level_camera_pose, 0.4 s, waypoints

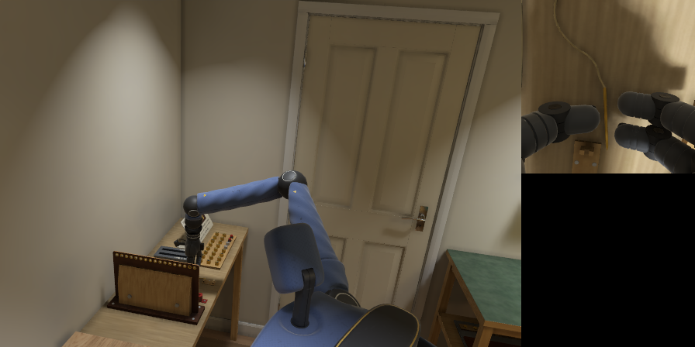R -241 1040 1521, -1 100 0, 10 0 99, 13, tips 0 -19 159, 15 17 160, -15 17 160. Base. Camera 1073, 2 33 94, 100 -7 0
R440760630499600500510500599013t500500500i500500500m500500500 B500500500

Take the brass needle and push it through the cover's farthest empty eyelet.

R442769629500600500505500600014
